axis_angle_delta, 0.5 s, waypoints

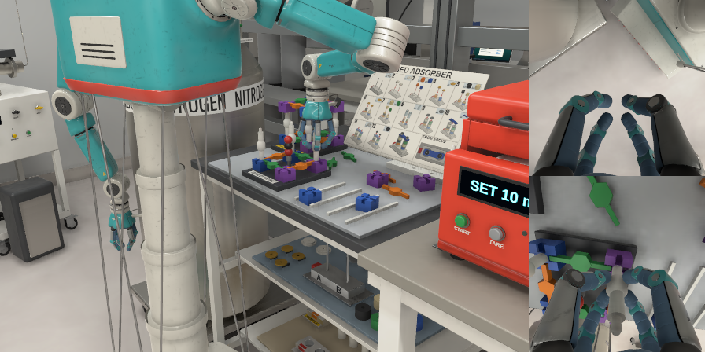R 362 -229 961, -1 3 -100, -77 -63 -1, 23, tips 0 -18 122, 18 0 122, 0 18 122, -18 0 122. L 82 341 592, 0 0 -100, 0 -100 0, 20, tips 0 17 123, 17 0 123, 0 -17 123, -17 0 123. Base. Camera -755 -1005 1361, 71 62 -34, 64 -76 -4

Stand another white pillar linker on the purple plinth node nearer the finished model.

right position: 0.0 -0.1 5.9; rotation: -0.76 -0.58 -0.30 0.1; gripper: 3.7; thumb: 0.0 -0.6 0.1; index: 0.7 0.0 0.1; middle: 0.0 0.7 0.1; ring: -0.8 0.0 0.1
left position: 0.0 0.0 0.0; gripper: 2.0; thumb: 0.0 0.0 0.0; index: 0.0 0.0 0.0; middle: 0.0 0.0 0.0; ring: 0.0 0.0 0.0
base: 0.0 0.0 0.0
